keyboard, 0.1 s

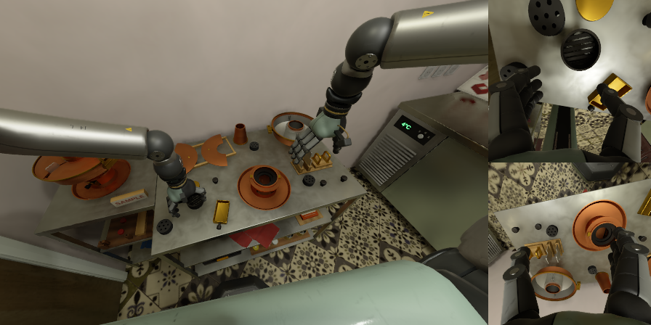R 236 380 379, 0 100 0, -99 0 -17, 126, tips 0 -75 145, 23 74 147, 0 74 147, -23 74 147. L -211 582 298, 1 100 0, 90 -1 43, 89, tips 0 54 145, 23 -53 147, 0 -53 147, -23 -53 147. Base. Head -10 48. Camera 660, 0 75 66, 100 0 0

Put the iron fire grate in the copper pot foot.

L> a2 r3 w11 q7
